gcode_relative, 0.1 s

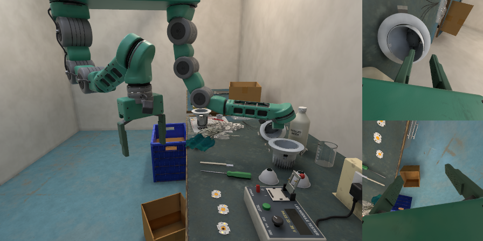R 476 6 244, 0 1 -100, 41 -91 0, 104. L 79 730 118, -78 44 -45, -40 19 89, 36. Base. Camera 1005 -5 480, -93 21 -31, 22 97 -3

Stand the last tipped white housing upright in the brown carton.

T2 G91 G1 X-8.2 Y3.7 Z-4.5 A0.2 B0.0 C0.2 S36.2
